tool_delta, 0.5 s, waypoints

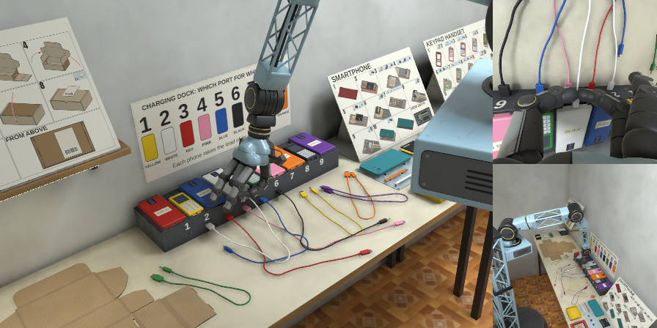R -52 750 1171, -22 96 -19, -72 -28 -63, 0, tips 0 -6 158, 30 102 173, 0 13 160, -30 103 172. Base. Camera 822, -4 48 88, 100 8 0

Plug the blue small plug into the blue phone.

R522523479500500500513t500487500i500522484m500504501r500521486 B500500500
